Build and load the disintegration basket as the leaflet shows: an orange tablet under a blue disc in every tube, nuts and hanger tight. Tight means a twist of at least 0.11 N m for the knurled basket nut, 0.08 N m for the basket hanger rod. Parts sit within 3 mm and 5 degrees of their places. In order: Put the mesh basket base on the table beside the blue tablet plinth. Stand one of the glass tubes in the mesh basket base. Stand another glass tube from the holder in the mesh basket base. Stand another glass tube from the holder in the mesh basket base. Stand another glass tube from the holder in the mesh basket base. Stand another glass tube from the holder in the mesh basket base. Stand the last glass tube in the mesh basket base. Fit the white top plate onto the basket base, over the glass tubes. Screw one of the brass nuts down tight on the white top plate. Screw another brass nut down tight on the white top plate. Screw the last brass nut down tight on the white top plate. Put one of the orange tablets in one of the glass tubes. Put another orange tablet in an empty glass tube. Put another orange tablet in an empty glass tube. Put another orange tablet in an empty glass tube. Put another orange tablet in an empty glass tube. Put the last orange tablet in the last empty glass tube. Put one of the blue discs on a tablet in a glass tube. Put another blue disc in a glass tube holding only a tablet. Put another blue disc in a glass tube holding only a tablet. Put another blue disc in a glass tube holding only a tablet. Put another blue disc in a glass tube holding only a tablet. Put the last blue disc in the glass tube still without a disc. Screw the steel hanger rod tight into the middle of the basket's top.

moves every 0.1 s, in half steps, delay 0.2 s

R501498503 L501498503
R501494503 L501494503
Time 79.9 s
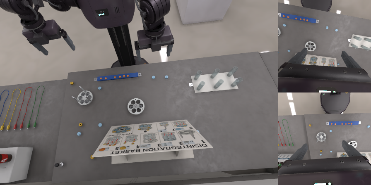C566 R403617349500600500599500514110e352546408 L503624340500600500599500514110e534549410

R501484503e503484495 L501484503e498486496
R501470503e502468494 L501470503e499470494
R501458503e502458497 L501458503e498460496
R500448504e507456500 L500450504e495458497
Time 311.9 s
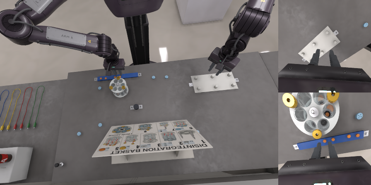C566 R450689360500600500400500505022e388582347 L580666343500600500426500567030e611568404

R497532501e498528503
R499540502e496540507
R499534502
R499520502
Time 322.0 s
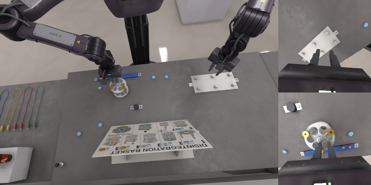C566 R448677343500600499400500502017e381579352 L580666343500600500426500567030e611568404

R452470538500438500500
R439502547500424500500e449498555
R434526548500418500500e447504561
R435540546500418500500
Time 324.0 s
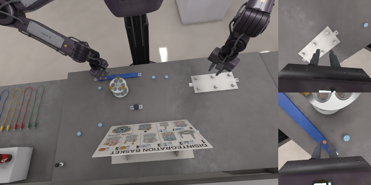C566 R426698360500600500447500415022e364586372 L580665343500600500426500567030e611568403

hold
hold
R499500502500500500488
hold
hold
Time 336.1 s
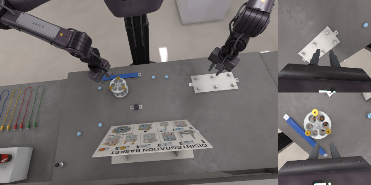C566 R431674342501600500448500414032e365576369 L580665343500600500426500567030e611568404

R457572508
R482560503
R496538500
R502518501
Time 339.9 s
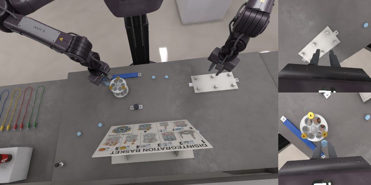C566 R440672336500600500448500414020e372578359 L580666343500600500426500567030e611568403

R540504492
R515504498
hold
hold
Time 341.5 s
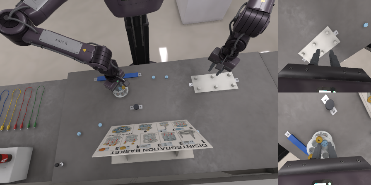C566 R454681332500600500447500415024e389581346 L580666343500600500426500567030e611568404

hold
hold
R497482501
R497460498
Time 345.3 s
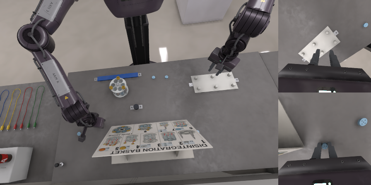C566 R425700283500600500401500515020e398592342 L580665343500600500426500567030e611568404

R499500502500500500497
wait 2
R500484507
R506468516
R519456541500498500500e470472510
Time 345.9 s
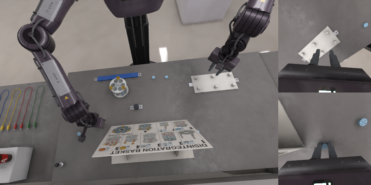C566 R425700283500600500401500515020e398592342 L580666343500600500426500567030e611568404

R533450571500496500500e459466516
R542444586500494500500
R547444594501494498500
R548448597501494498500
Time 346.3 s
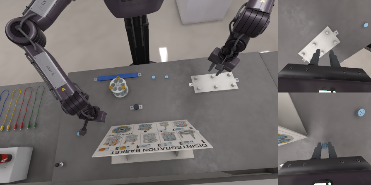C566 R429692292499600499401500513020e391586345 L580665343500600500426500567030e611568404

R548448597500494500500
R548446597502494501500
R549446598503494499500e501478498
R550446596e514456490 Le497496493
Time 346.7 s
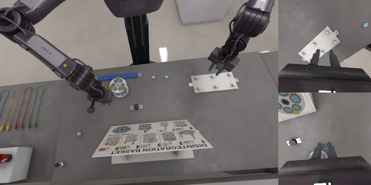C566 R441678315500600499400500508020e382581351 L580665343500600500426500567030e611568404

R548452597502496501500e522450483
R541478585502494501500e529472480
R534506569
R519524541503498499500
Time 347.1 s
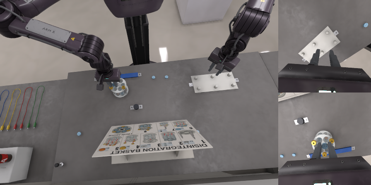C566 R452667336500600499400500504020e385573348 L580666343500600500426500567030e611568404

R504530512
R497520501
hold
R498498503
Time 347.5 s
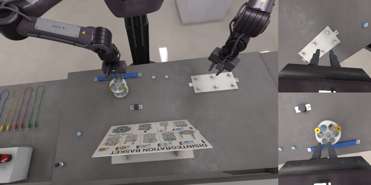C566 R456673343500600500400500503020e388576346 L580666343500600500426500567030e611568403

hold
hold
hold
R497512501
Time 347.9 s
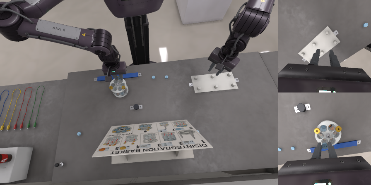C566 R456673343500600500400500503020e388576346 L580665343500600500426500567030e611568404

R496522502
R498524503
R499520502498500499500
R499518502
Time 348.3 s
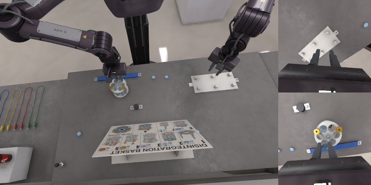C566 R456676343500600500400500503020e389578346 L580666343500600500426500567030e611568404

R499516502
R499512502
R499508502500500500505
hold
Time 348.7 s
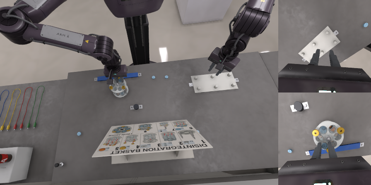C566 R456680343500600500400500503020e389579346 L580666343500600500426500567030e611568404

hold
hold
hold
hold
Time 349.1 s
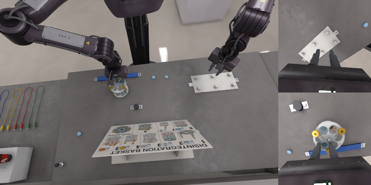C566 R456681343500600500400500503025e389580345 L580666343500600500426500567030e611568404

R497484501
R502466504
R532456513
R567458521500500500507e567482465
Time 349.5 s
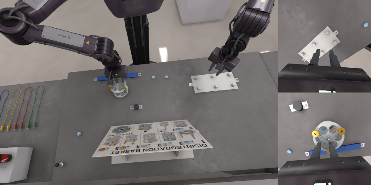C566 R456678343500600500400500503025e389578346 L580666343500600500426500567030e611568404

R597474531e605476453
R613492534e630478455
R617498536
R617500536e628508482
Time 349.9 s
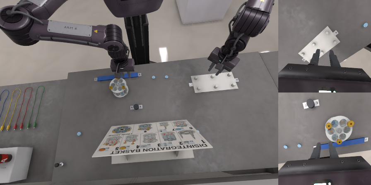C566 R473672348500600500400500503032e410574337 L580666343500600500426500567030e611568403

R613510538e629500494
R600524533e617504506
R563558521e578536507
R521586508e532566506
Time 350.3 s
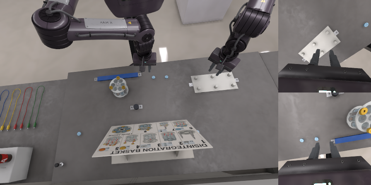C566 R499673355500600500400500503032e438575335 L580666343500600500426500567030e611568404

R499576502
R493550500
R496522500
hold
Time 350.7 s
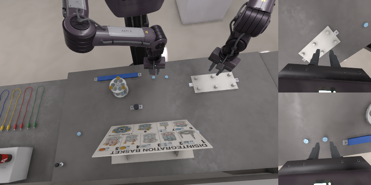C566 R505689357500600500400500503032e443585336 L580665343500600500426500567030e611568403

hold
hold
R496510502
R495520504
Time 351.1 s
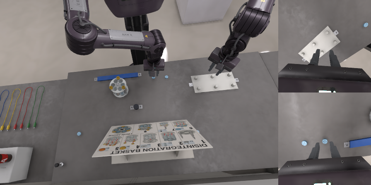C566 R505691357500600500400500503032e443586336 L580666343500600500426500567030e611568404

R496532502
R497542501
R499534502
R498520503
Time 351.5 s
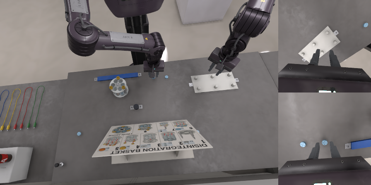C566 R504695357500600500400500503032e444589337 L580665343500600500426500567030e611568403

R496508502
R497502501
hold
R499498502500500500486
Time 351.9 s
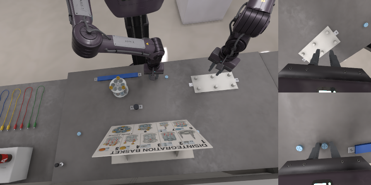C566 R504701357500600500400500503032e445592337 L580666343500600500426500567030e611568403

hold
hold
hold
hold
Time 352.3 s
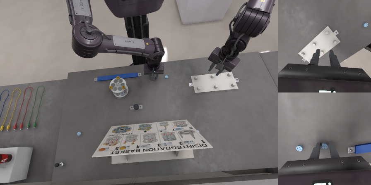C566 R504701357500600500400500503020e445592337 L580666343500600500426500567030e611568403

hold
R496484502500500500497
R493464500
R479436496
R458416492
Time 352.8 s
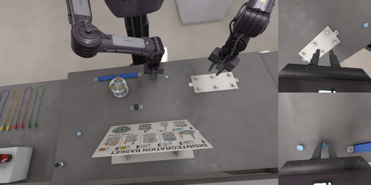C566 R504697357500600500400500503020e443590337 L580666343500600500426500567030e611568403

R429424486e428440487
R403440477
R388452474
R384462474
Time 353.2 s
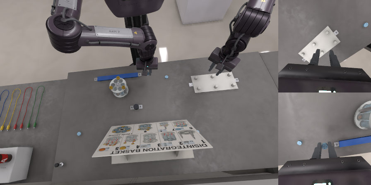C566 R490681353500600500400500503020e427578334 L580666343500600500426500567030e611568403

R385466472
R388466471
R393472475e390470551
R402482478e407480553
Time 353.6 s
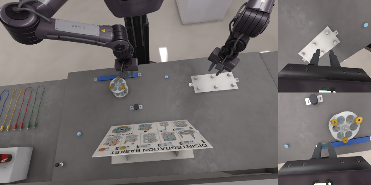C566 R464673347500600500400500503020e398570341 L580666343500600500426500567030e611568404

R431500485e438498539
R462514493e472506518
R485512498
hold
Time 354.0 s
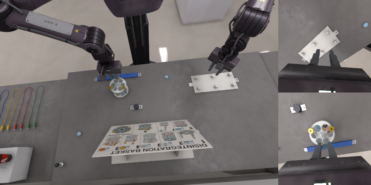C566 R449672343500600500400500503020e384568350 L580665343500600500426500567030e611568403

hold
R499500502
hold
R498510503
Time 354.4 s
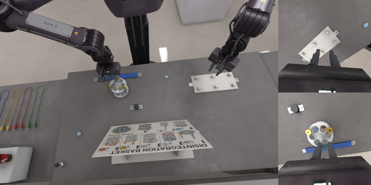C566 R448673343500600500400500503020e384569350 L580666343500600500426500567030e611568403

R500522504
R501524503498500499500
R501520503
R499518502
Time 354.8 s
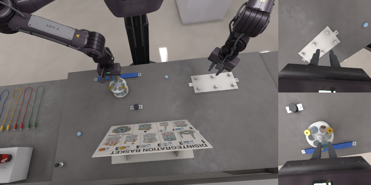C566 R448677343500600500400500503020e384571349 L580665343500600500426500567030e611568403

R498516503
R499512502
R499508502500498500505
R499504502
